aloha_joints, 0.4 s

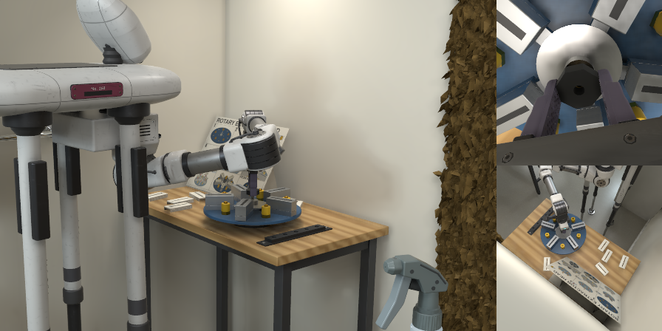R joints 68 103 -79 119 -74 93 -87, 648 -46 102, 0 0 -100, -64 -77 0, 40. Torso joints 590. Base. Camera -824 -1472 595, 70 69 -20, 70 -71 1
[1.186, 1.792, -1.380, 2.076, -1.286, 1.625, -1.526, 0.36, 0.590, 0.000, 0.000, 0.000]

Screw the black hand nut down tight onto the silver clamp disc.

[1.186, 1.783, -1.394, 2.082, -1.300, 1.615, -1.524, 0.27, 0.590, 0.000, 0.000, 0.000]
